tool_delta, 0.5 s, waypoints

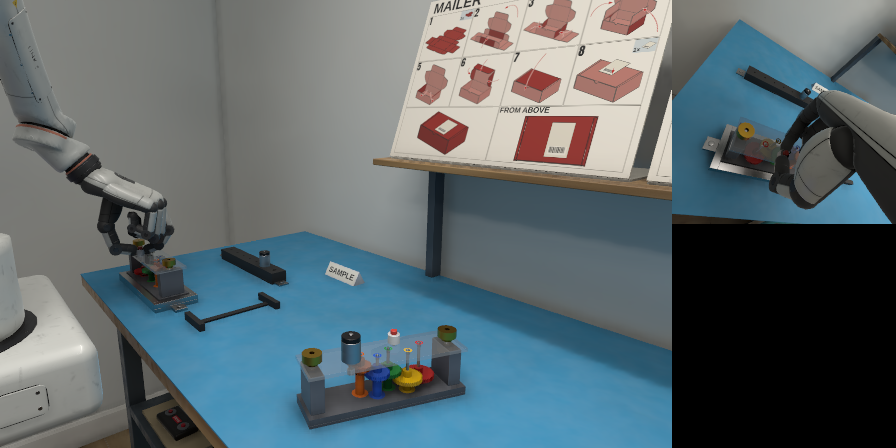R -399 289 957, 1 100 2, 92 -2 39, 1, tips 25 49 154, 26 79 157, 9 64 90, -14 61 80, -31 60 73. Base. Camera 361, 0 23 97, 100 1 0

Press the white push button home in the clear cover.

R500500502500500500499t501510496i502490495m500499500r499500499l501500500 B500500500
